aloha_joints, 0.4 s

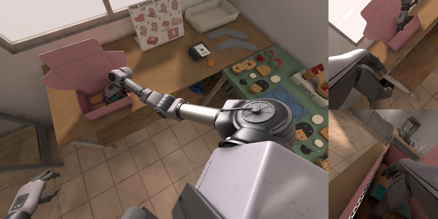R joints 43 0 52 40 -73 -65, 661 -153 868, 7 12 -99, 50 86 14, 93, tips 15 -10 124, 25 98 126, 5 98 126, -15 99 122, -38 94 107. L joints 12 29 120 50 -84 -20, 509 297 1015, 14 -4 -99, -75 65 -14, 36, tips 15 -21 124, 23 -73 125, 5 -73 125, -13 -73 122, -34 -73 110. Torso joints 503. Base. Camera 191 -46 1591, 20 -30 -93, -83 -56 0
[0.208, 0.510, 2.093, 0.875, -1.465, -0.349, 0.38, 0.015, -0.021, 0.124, 0.023, -0.073, 0.125, 0.005, -0.073, 0.125, -0.013, -0.073, 0.122, -0.034, -0.073, 0.110, 0.744, 0.005, 0.904, 0.701, -1.269, -1.131, 0.97, 0.015, -0.010, 0.124, 0.025, 0.098, 0.126, 0.005, 0.098, 0.126, -0.015, 0.099, 0.122, -0.038, 0.094, 0.107, 0.503, 0.000, 0.000, 0.000]

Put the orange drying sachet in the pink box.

[0.208, 0.509, 2.093, 0.874, -1.465, -0.350, 0.38, 0.015, -0.022, 0.124, 0.023, -0.072, 0.125, 0.005, -0.072, 0.125, -0.013, -0.072, 0.122, -0.033, -0.073, 0.110, 0.742, 0.004, 1.166, 0.667, -1.470, -0.963, 0.92, 0.015, -0.006, 0.125, 0.025, 0.097, 0.126, 0.005, 0.098, 0.126, -0.016, 0.099, 0.122, -0.038, 0.097, 0.106, 0.503, 0.000, 0.000, 0.000]
